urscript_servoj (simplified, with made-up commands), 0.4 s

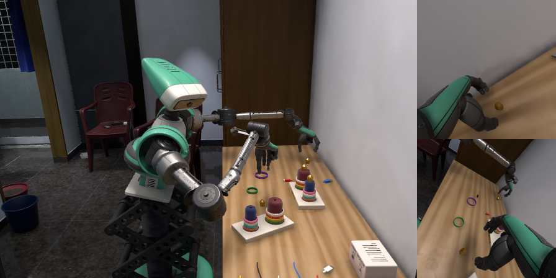R joints 73 51 -40 120 88 -83 -4, 463 -106 179, 0 0 -100, 44 90 1, 65, tips 15 7 124, 24 86 126, 7 87 125, -10 40 66, -21 39 59. L joints 94 39 -73 53 66 -59 20, 751 329 80, 0 0 -100, -100 -7 0, 64, tips 15 -7 125, 24 -86 125, 7 -86 126, -10 -40 66, -22 -39 60. Torso joints 162. Base. Camera 313 -1359 742, -5 94 -33, 100 4 -4
right: servoj([1.2709, 0.8902, -0.7000, 2.0912, 1.5336, -1.4557, -0.0754])
right: rq_move(83)
right: set_thumb([0.015, 0.007, 0.124])
right: set_index([0.024, 0.086, 0.126])
right: set_middle([0.007, 0.087, 0.125])
right: set_ring([-0.010, 0.040, 0.066])
right: set_little([-0.021, 0.039, 0.059])
left: servoj([1.6389, 0.6745, -1.2790, 0.9256, 1.1497, -1.0254, 0.3413])
left: rq_move(84)
left: set_thumb([0.015, -0.007, 0.125])
left: set_index([0.024, -0.086, 0.125])
left: set_middle([0.007, -0.086, 0.126])
left: set_ring([-0.010, -0.040, 0.066])
left: set_little([-0.022, -0.039, 0.060])
set_torso([0.162])
set_base([0.000, 0.000, 0.0000])

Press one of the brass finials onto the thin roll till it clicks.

right: servoj([1.2491, 0.8977, -0.7070, 2.0963, 1.5215, -1.4395, -0.0835])
right: rq_move(90)
right: set_thumb([0.014, 0.010, 0.124])
right: set_index([0.024, 0.084, 0.126])
right: set_middle([0.007, 0.084, 0.125])
right: set_ring([-0.010, 0.040, 0.065])
right: set_little([-0.021, 0.039, 0.060])
left: set_index([0.024, -0.086, 0.126])
left: set_middle([0.007, -0.086, 0.125])
left: set_ring([-0.010, -0.040, 0.065])
set_base([0.000, 0.000, 0.0004])
